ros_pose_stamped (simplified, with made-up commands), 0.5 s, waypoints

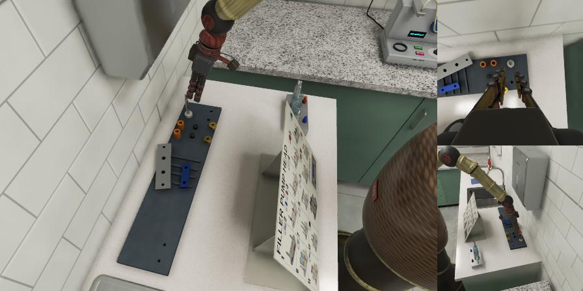R 784 -139 143, 29 1 -96, 3 -100 0, 22. Base. Camera 480 478 779, 21 -56 -81, -94 -33 -1
pose: {position: {x: 0.7835, y: -0.1394, z: 0.1428}, orientation: {x: -0.989, y: -0.017, z: -0.144, w: 0.002}}
gripper: {position: 0.0220}
base: {forward: 0.0000, left: 0.0000, turn_left: 0.000}

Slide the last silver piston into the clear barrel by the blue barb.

pose: {position: {x: 0.8247, y: -0.1418, z: 0.1008}, orientation: {x: -0.989, y: -0.038, z: -0.140, w: 0.006}}
base: {forward: -0.0001, left: -0.0001, turn_left: 0.000}
